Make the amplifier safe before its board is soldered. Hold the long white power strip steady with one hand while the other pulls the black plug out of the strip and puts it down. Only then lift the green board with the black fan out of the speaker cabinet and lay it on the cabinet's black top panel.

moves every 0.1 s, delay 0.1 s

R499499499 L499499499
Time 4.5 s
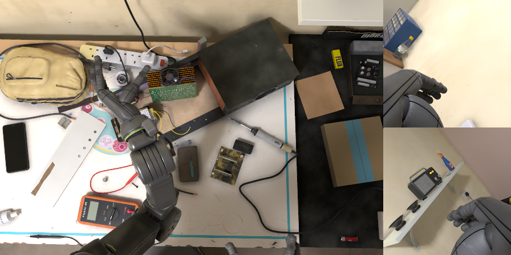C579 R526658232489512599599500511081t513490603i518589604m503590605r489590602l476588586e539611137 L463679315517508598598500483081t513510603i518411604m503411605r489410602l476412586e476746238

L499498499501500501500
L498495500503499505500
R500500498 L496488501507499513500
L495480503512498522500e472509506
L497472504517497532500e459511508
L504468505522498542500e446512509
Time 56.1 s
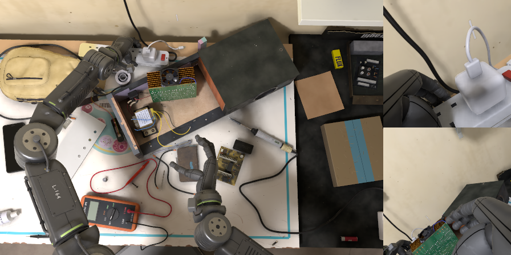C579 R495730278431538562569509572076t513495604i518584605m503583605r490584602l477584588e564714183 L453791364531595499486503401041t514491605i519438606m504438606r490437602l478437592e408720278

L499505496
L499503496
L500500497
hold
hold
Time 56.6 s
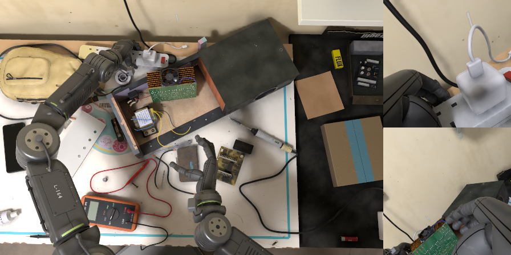C579 R495729278431538562569509572076t513495604i518584605m503583605r490584602l477584588e564714183 L453793363531595499486504401041t514491605i519438606m504438606r490437602l478437592e408721278

hold
hold
R500499499
R500500500
hold
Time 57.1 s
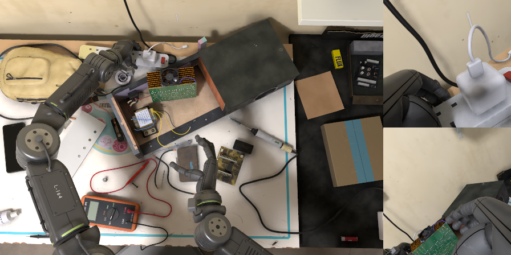C579 R495730278431538562569509572076t513495604i518584605m503583605r490584602l477584588e564714183 L453793363531595499486503401041t514491605i519438606m504438606r490437602l478437592e408721278

hold
hold
L500498498
hold
hold
hold
L500497498
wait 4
L500499498t501467492i498518496m500511497r500503500
Lt500497500i500502500m500501500r500501500l500501500
R500499498 Lt500501500i500499500m500499500r500499500l500499500
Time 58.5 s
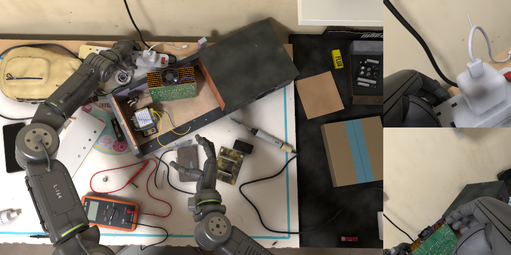C579 R495730278431538562569509572076t513495604i518584605m503583605r490584602l477584588e564714183 L453793363531595499486504401042t514492605i518437606m504437606r490437602l477437592e408721278

Lt500501500i501498500m500498500r500498500l500498500
Lt500500499i501498500m500498500r500497500l500497500
Lt500501500i500497500m500497500r500497500l500496500
Lt500504499i500493499m500493499r500492500l500492500
Lt499506499i499489499m500489499r500488500l499488499
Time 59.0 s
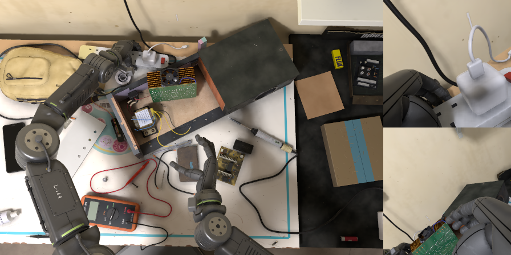C579 R495730278431538562569509572076t513495604i518584605m503583605r490584602l477584588e564714183 L453793363531595499486504401049t514496604i519434606m504434606r490434602l478434592e408721278

Lt499507500i499485500m500486499r500484500l499486497
Li499489500
Lt499502501i499496500m500495500r500495500l500496498
Lr500501500
Lt499499500r500502500
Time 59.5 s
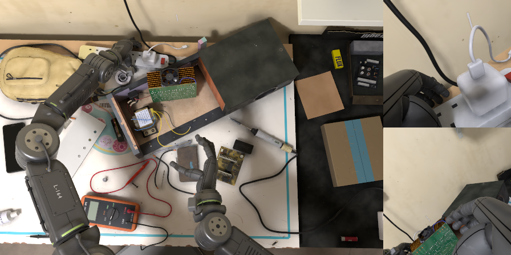C579 R495730278431538562569509572076t513495604i518584605m503583605r490584602l477584588e564714183 L453793363531595499486504401071t513503604i518419606m504420605r490418602l477420590e408721278

Lt500499500r500501500
Lt500499500
hold
L501496499
L501490499
L501481498
L501471497
